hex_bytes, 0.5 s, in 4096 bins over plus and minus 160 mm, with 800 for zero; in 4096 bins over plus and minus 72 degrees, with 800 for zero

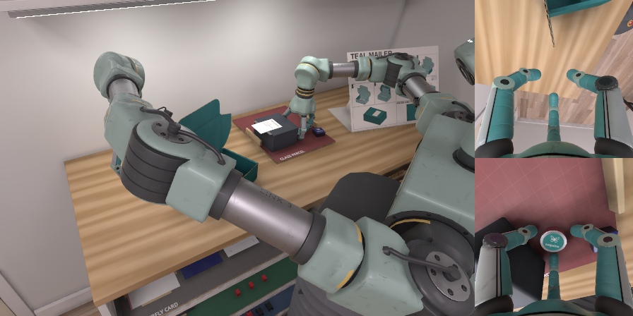R 245 625 968, 0 100 0, 88 0 -47, 61, tips 0 -39 146, 33 19 146, -33 19 146. L -216 482 559, 3 100 -2, 96 -3 -27, 48, tips 0 32 146, 28 -16 147, -27 -16 147. Base. Camera 650, 2 62 79, 100 -3 0

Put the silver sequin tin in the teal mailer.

800800800800800800BB080088F8007787AD8018817B2801800800800800800800A90800800800800800800800800800800800800
